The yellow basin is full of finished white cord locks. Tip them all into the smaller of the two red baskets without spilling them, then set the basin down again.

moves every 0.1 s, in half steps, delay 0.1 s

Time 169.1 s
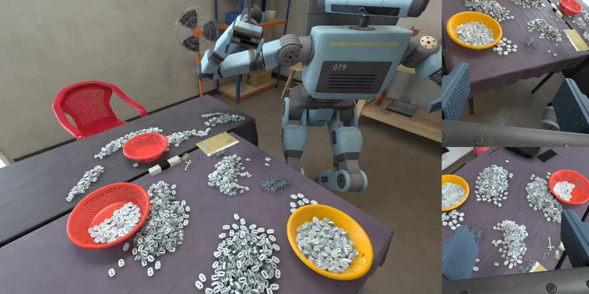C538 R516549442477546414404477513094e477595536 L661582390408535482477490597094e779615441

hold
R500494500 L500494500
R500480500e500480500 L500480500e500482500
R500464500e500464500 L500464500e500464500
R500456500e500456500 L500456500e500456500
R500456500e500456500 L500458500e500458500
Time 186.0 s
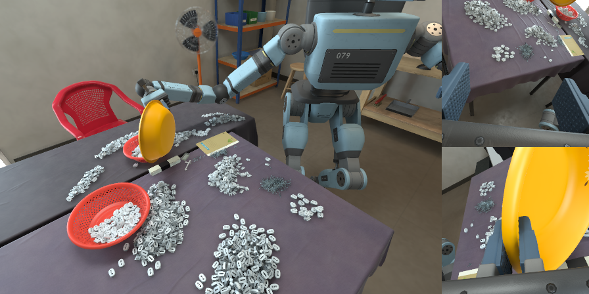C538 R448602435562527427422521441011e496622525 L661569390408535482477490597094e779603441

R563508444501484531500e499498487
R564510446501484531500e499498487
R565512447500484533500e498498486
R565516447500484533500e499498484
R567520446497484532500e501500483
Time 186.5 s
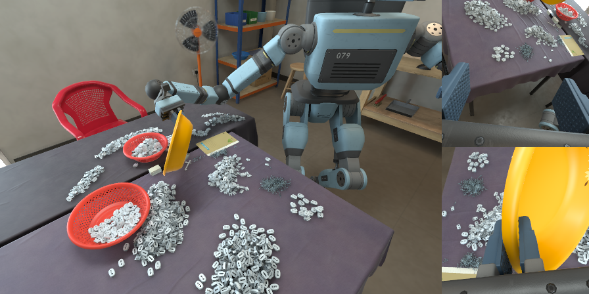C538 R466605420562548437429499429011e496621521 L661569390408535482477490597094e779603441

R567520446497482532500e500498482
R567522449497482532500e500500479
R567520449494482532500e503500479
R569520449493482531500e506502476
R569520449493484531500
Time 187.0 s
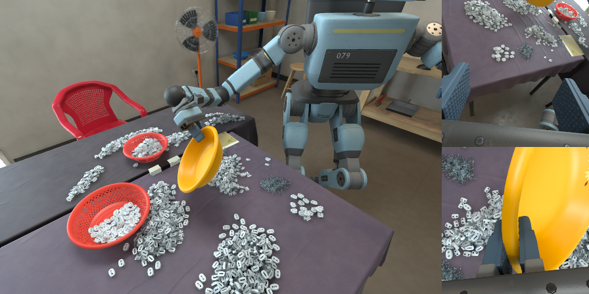C538 R485611405554564446446476419011e496621515 L661569390408535482477490597094e779603441

R571522447490482531500
R571520447490482531500
R572520449488482529500e512508465
R575520449488482529500e516510461
R577520448487480528500e518510460
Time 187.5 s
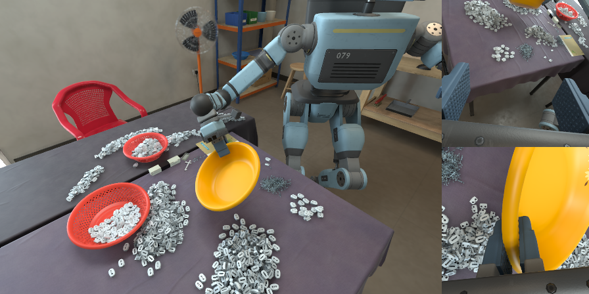C538 R505617390543574448471456415011e498621507 L661569390408535482477490597094e779603441

R577518448484480527500e519510459
R579520448484480527500e524512457
R581520449484480527500e526512458
R584522449484480525500e531514456
R587522447483478523500e535516455
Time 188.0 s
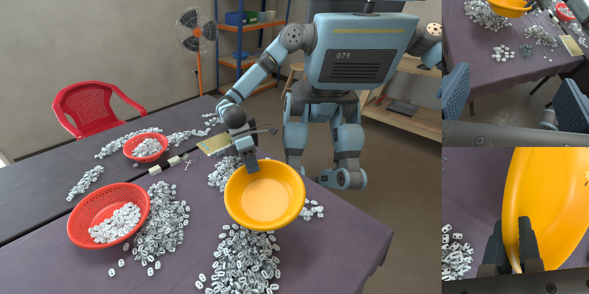C538 R525623377533577445498443418011e504624495 L661569390408535482477490597094e779602441

R588520445482478522500e538514453
R589518447480478520500e539514454
R591520451483478517500e542514454
R586524455487480512500e544512456
R576532462493482507500e540512464
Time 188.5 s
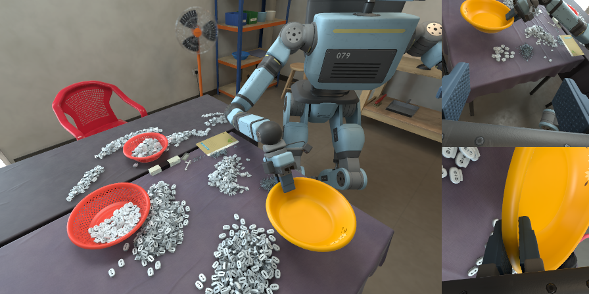C538 R552629361530574440530433432011e514628482 L661569390408535482477490597094e779603441

R563544471499486501500e537512472
R541554482499492499500e530516489
R522560491499494499500e521518503
R509558498
R501552499
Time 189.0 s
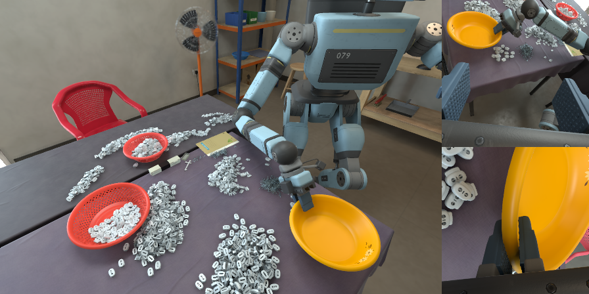C538 R565643356535573441537432437011e523632477 L661569390408535482477490597094e779603441

R500542500
R500534500
R500526500
R499518501
R499510501
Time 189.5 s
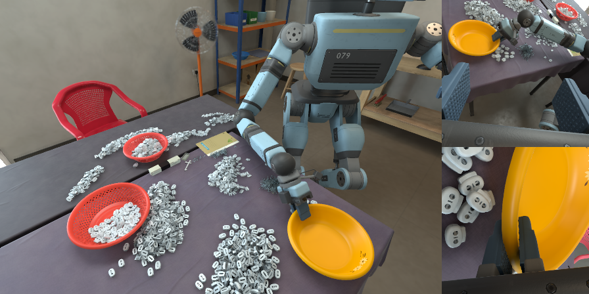C538 R565653355535573441537432437011e525634479 L661569390408535482477490597094e779603441

hold
R500500500
hold
R500500500501500499512
hold
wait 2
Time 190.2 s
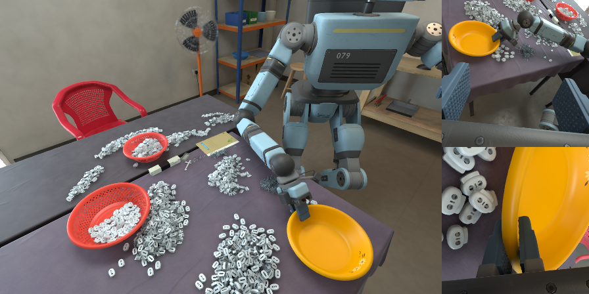C538 R564654355535573441537432437012e525635479 L661569390408535482477490597094e779603441

hold
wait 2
R498496504
R495488510
R489476518e489500515
R484468525
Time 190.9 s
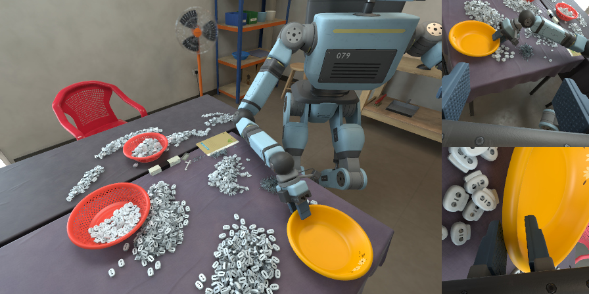C538 R564652357535573442537432437023e524634480 L661569390408535482477490597094e779603441

R484470525
R489476521
R494486511
hold
hold
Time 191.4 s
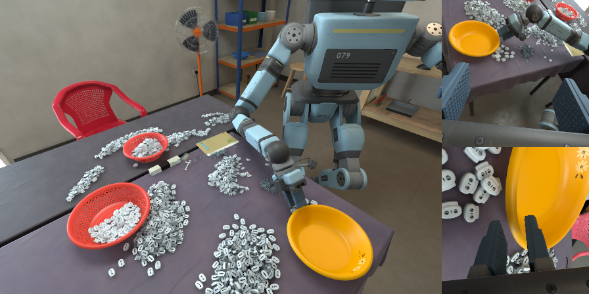C538 R561646362535573442537432437023e520633484 L661569390408535482477490597094e779603441

R492480512508500506540
R484456527518500514540
R478440536523500517540
R478434536527500516540e473460473
R481438530526500514539e482464471
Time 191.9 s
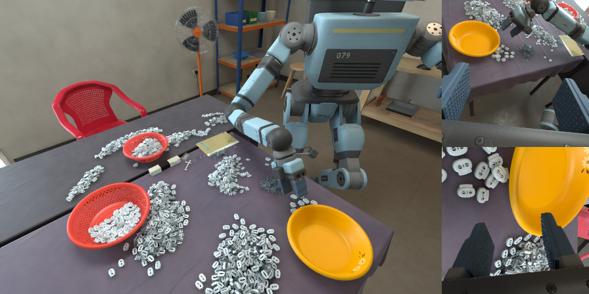C538 R557636368528583452543445428066e515628482 L661569390408535482477490597094e779603441

R486450523522500513500
R491472514512500508500
hold
hold
hold
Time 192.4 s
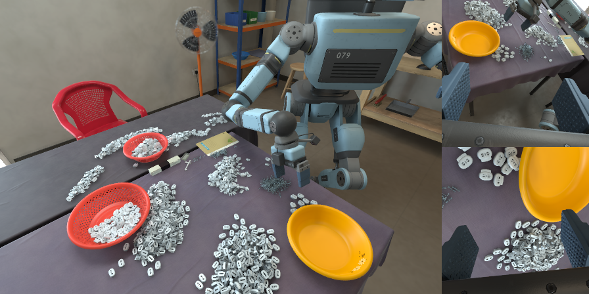C538 R554627372521591463546458422094e511621477 L661569390408535482477490597094e779602441

hold
hold
hold
hold
hold
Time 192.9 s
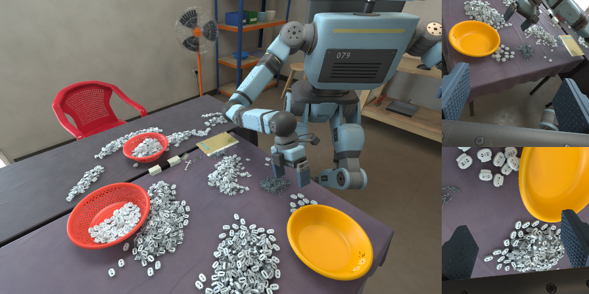C538 R555627372521591463546457422094e511621476 L661569390408535482477490597094e779602441

hold
hold
hold
hold
hold
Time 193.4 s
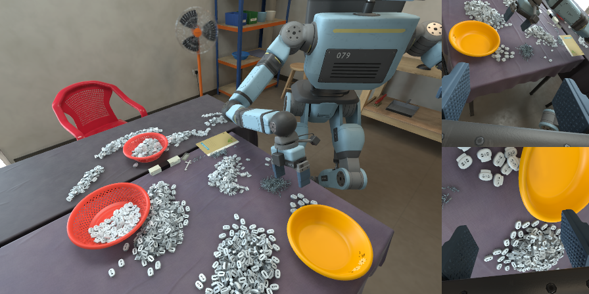C538 R555627372521591463546457422094e511621476 L661569390408535482477490597094e779602441

done
